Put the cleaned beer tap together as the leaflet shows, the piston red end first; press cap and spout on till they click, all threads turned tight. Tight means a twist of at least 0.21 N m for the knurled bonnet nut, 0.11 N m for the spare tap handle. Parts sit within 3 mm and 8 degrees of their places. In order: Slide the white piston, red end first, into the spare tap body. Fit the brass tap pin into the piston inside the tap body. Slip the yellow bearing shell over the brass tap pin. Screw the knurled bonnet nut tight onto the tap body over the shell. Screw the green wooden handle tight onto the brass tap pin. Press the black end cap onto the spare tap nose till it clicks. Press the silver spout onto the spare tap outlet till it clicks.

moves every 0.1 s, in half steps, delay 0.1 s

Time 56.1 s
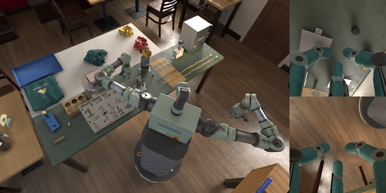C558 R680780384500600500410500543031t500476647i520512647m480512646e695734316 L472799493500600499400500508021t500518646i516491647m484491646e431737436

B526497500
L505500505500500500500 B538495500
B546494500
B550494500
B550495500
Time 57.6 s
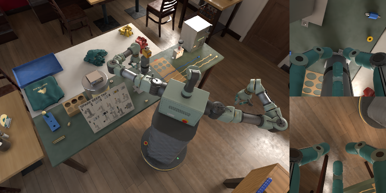C558 R699780414500600500410500543031t500476647i520512647m480512646e714734347 L491799523500600500400500508021t500518646i516491647m484491646e450737466

hold
hold
L492506501500498500500t500502501i502499500m498499501
L486518512500494500500t500509501i508496500m492495501
R500498500 L476542528500486500500i507496500m492495500
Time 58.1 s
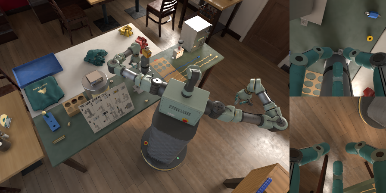C558 R699780415500600500410500543031t500476647i520512647m480512646e715734347 L490800524500600500400500507022t500519647i517490647m484491647e450737466

L465560541500480500500t500506500
L453578553502474500500
L446586558502472500500i501499500
L442592561502470500500
L442592561502470500500
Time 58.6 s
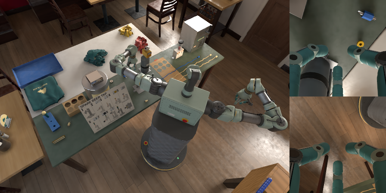C558 R699780415500600500410500543031t500476647i520512647m480512646e715734347 L480817536500600499401500488038t500527647i523487647m476486646e455742472

L446586558502472502500
L451578551502474502500
L463558539502480502500
L473538526502486500500
L488518512
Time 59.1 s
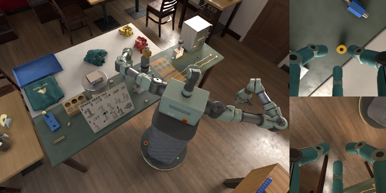C558 R699780415500600500410500543031t500476647i520512647m480512646e715734347 L471833547500600500404500471038t500527647i523486647m476486646e462751480

hold
L500498500
hold
hold
L500504500
L500514500
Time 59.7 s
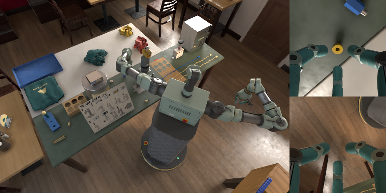C558 R699780415500600500410500543031t500476647i520512647m480512646e715734347 L470834548500600500405500470038t500527647i523486647m476486646e463752481

L500528498
L500536498
L498534498
L500526500
hold
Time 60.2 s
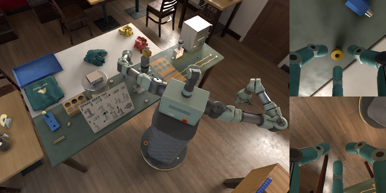C558 R699780415500600500410500543031t500476647i520512647m480512646e715734347 L470841548500600500405500470038t500527647i523486647m476486646e466755483

hold
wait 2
Lt500494500i495503500m504502500
hold
Lt500494500m504502500
Lt500494500i495503500m504502500
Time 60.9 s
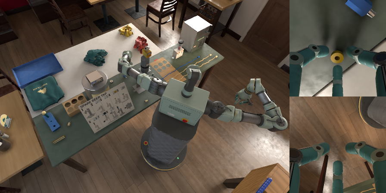C558 R699780415500600500410500543031t500476647i520512647m480512646e715734347 L470842548500600500405500470031t500523647i520488647m479487646e466756483

Lt500494500i495503500m504502500
Lt500494500i495503500m504503500
L499498496t500494500i495503500m504503500
Lt500499499i499501499m500501500
Lt500495497i493504496m506504497
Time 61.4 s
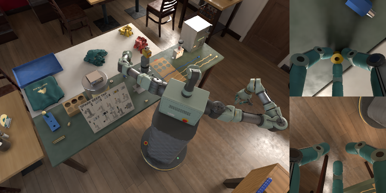C558 R699780415500600500410500543031t500476647i520512647m480512646e715734347 L470842548500600500405500470019t500515647i515491647m483490647e466756483

L500498498t500490494i487508492m513507493
Lt500486493i483510490m517509490
Lt500487494m516509491
L502492498t500488494
L502484498
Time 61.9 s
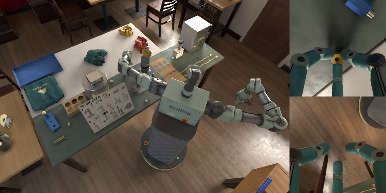C558 R699780415500600500410500543031t500476647i520512647m480512646e715734347 L470842548500600500405500470016t500514646i514492646m484491646e466756483

L503468495
L507450489500502500500
L519430477500508500500
L533416461500516500500
L547408447500522500500
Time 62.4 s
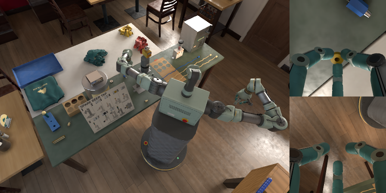C558 R699780415500600500410500543031t500476647i520512647m480512646e715734347 L472833546500600500404500473016t500514646i514492646m484491646e461750479

L556404436500526500500
L563402429500528500500
L564402426498528500500
L563406429498528500500
L559412433498526500500
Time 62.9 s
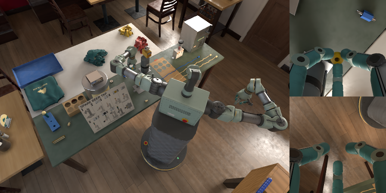C558 R699780415500600500410500543031t500476647i520512647m480512646e715734347 L484813532499600501400500492016t500514646i514492646m484491646e452740469

L549426445498522498500
L537446459498516498500
L521466475498510498500
L510484486
L503494494500502500500
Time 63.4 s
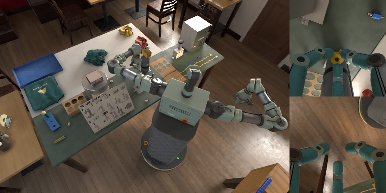C558 R699780415500600500410500543031t500476647i520512647m480512646e715734348 L493800522500600500400500506016t500514646i514492646m484491646e450737466

hold
L500498498
hold
B496501503
B484504511
